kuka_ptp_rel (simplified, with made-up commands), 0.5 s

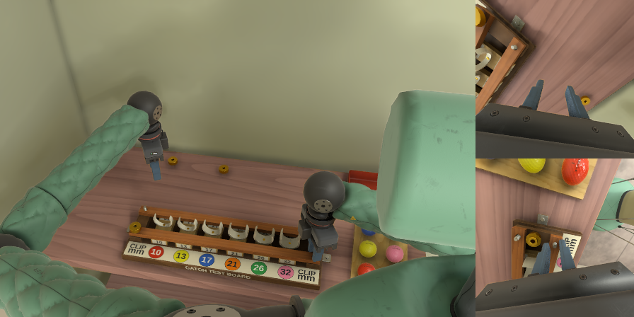R joints 40 27 -63 121 -130 110 156, 556 4 67, 0 0 -100, -98 -18 0, 19. L joints 54 49 -57 88 67 -94 -45, 844 400 97, -1 0 -100, 97 24 -1, 44. Torso joints 811. Base. Camera -148 223 1022, 74 -4 -67, -6 -100 -1

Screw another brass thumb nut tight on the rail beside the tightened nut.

R: PTP_REL {A1 -0.06, A2 -0.01, A3 -0.10, A4 0.01, A5 -0.14, A6 -0.06, A7 0.03}
L: PTP_REL {A1 2.01, A2 -10.32, A3 4.11, A4 -14.38, A5 -6.43, A6 -1.77, A7 51.16}
SET_torso({t1 1.4})
